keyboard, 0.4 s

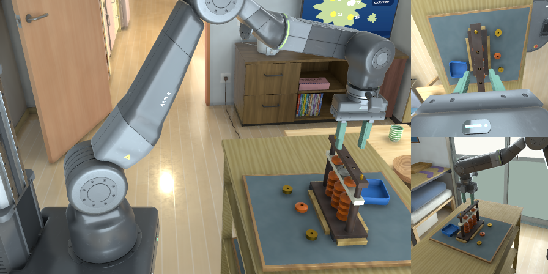R 349 506 834, -1 100 1, -100 -1 -5, 45. Base. Camera 1534, 0 51 86, 100 0 0

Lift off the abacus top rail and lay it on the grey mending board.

> f7 e1 x9
